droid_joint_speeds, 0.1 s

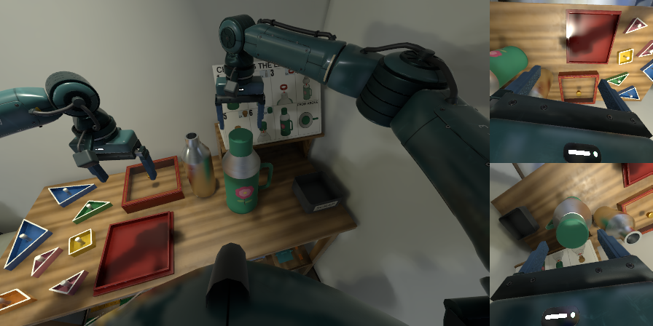R joints 98 6 -89 57 95 -97 52, 558 -21 390, -1 -1 -100, 0 100 -1, 94. L joints 92 59 -90 109 -88 92 -130, 434 266 331, 0 0 -100, 0 100 0, 110. Torso joints 509. Base. Camera 111 -5 679, 71 -4 -71, -6 -100 0

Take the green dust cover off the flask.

[-0.17, -0.06, -0.06, -0.14, -0.11, 0.15, -0.10, 0.15, 0.00, -0.01, 0.00, -0.01, 0.00, 0.00, 0.00, 0.00, -0.001, 0.000, 0.000, 0.00]
